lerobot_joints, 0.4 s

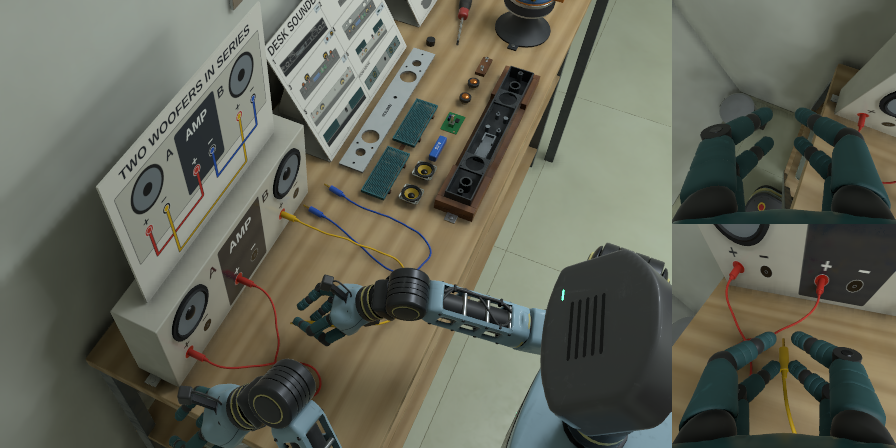R joints -5 15 -15 120 10 -60 94, 512 -144 83, 73 23 -64, 31 -95 0, 14, tips 19 -15 131, 19 15 131, -19 12 131, -19 -11 131. L joints 19 -7 -23 114 150 102 -56, 533 153 197, 61 28 -74, 42 -91 0, 22, tips 19 19 131, 19 -20 131, -19 -19 131, -19 19 131. Torso joints 728. Base. Camera 142 387 1266, 29 -50 -81, -87 -49 -1
{"right_j1.pos": -5.3, "right_j2.pos": 14.9, "right_j3.pos": -15.5, "right_j4.pos": 119.5, "right_j5.pos": 9.9, "right_j6.pos": -59.6, "right_j7.pos": 94.4, "right_grip.pos": 13, "right_thumb_x.pos": 18.6, "right_thumb_y.pos": -15.3, "right_thumb_z.pos": 130.8, "right_index_x.pos": 18.6, "right_index_y.pos": 15.4, "right_index_z.pos": 131.0, "right_middle_x.pos": -18.6, "right_middle_y.pos": 11.8, "right_middle_z.pos": 130.8, "right_ring_x.pos": -18.6, "right_ring_y.pos": -11.5, "right_ring_z.pos": 130.8, "left_j1.pos": 19.0, "left_j2.pos": -7.0, "left_j3.pos": -23.1, "left_j4.pos": 114.3, "left_j5.pos": 149.9, "left_j6.pos": 102.3, "left_j7.pos": -55.8, "left_grip.pos": 20, "left_thumb_x.pos": 18.6, "left_thumb_y.pos": 19.0, "left_thumb_z.pos": 131.1, "left_index_x.pos": 18.6, "left_index_y.pos": -19.5, "left_index_z.pos": 130.8, "left_middle_x.pos": -18.6, "left_middle_y.pos": -19.4, "left_middle_z.pos": 130.6, "left_ring_x.pos": -18.6, "left_ring_y.pos": 19.4, "left_ring_z.pos": 131.0, "t1.pos": 728.2, "forward.pos": 0.0, "left.pos": 0.0, "turn_left.pos": 0.0}

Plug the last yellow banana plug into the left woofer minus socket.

{"right_j1.pos": 0.6, "right_j2.pos": -1.1, "right_j3.pos": -22.1, "right_j4.pos": 107.0, "right_j5.pos": -16.3, "right_j6.pos": -52.5, "right_j7.pos": 107.5, "right_grip.pos": 13, "right_thumb_x.pos": 18.6, "right_thumb_y.pos": -15.4, "right_thumb_z.pos": 130.8, "right_index_x.pos": 18.6, "right_index_y.pos": 15.6, "right_index_z.pos": 131.0, "right_middle_x.pos": -18.6, "right_middle_y.pos": -3.7, "right_middle_z.pos": 123.8, "right_ring_x.pos": -18.6, "right_ring_y.pos": 4.3, "right_ring_z.pos": 123.7, "left_j1.pos": 19.0, "left_j2.pos": -6.9, "left_j3.pos": -23.2, "left_j4.pos": 114.4, "left_j5.pos": 149.9, "left_j6.pos": 102.3, "left_j7.pos": -55.8, "left_grip.pos": 19, "left_thumb_x.pos": 18.6, "left_thumb_y.pos": 19.8, "left_thumb_z.pos": 131.1, "left_index_x.pos": 18.6, "left_index_y.pos": -19.2, "left_index_z.pos": 130.8, "left_middle_x.pos": -18.6, "left_middle_y.pos": -19.7, "left_middle_z.pos": 130.6, "left_ring_x.pos": -18.6, "left_ring_y.pos": 19.6, "left_ring_z.pos": 131.0, "t1.pos": 728.0, "forward.pos": 0.1, "left.pos": 0.0, "turn_left.pos": 0.0}
